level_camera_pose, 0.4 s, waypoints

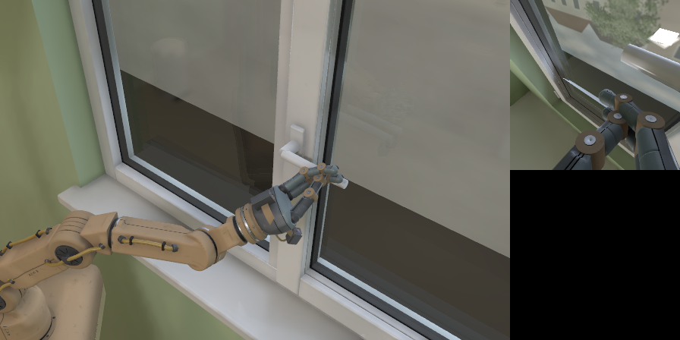R 123 498 581, 86 -50 12, -18 -7 98, 0, tips 0 30 112, 10 10 125, -10 13 126. Camera 1997, 1 63 77, 100 -1 0
R531624395586450512482493598000t500500500i500500500m500500500

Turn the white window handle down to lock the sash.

R537627398589454500483466592000t500496503m500498500
